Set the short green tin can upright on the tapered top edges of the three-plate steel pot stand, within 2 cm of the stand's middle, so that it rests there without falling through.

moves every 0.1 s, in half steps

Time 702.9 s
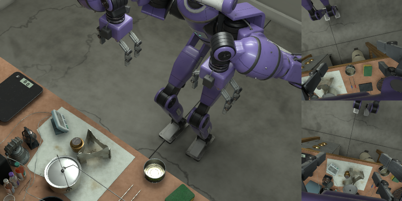C553 R475800529500600500580500440128e435777592 L558802481500600500580500440128e632780491

hold
L498500499
L493504495498500499500
L482510486494500500500
L471518477489500500500e477510484
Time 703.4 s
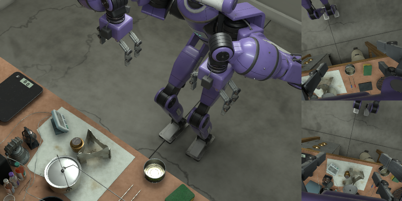C553 R475799529500600500580500440128e435777592 L556803479500600498580499440128e631780490

L460526470487500499500e466518477
L450534464487502501500e459522474
L441540460484502502500e456532471
L434546457483502504500e450542468
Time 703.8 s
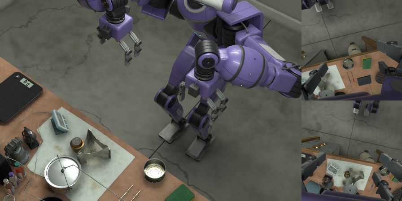C553 R475799529500600500580500440128e435776592 L546810472500599488579492440128e622785484

L429554457482502506500e448550469
L428562459483500510500e451560473
L429566462486498513500e456572475
L435566464487498514500e460580481
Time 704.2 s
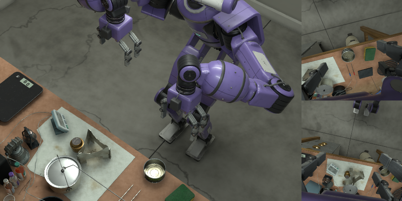C553 R475800529500600500580500440128e435777592 L530824462494597477580491441128e611798478

L442566467489496515500e467586486
L451566471492494514500e471584492
L461562473495494513500e479578498
L471556477495492513500e490572502
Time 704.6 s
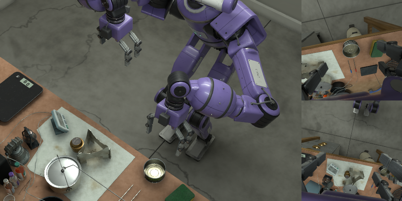C553 R475799529500600500580500440128e435776592 L519838456485595471583496444128e604816476

L480548481495492511500e491564505
L488536486497494507500e498548506
L493524491498496506500e500530504
L498512495e501516503
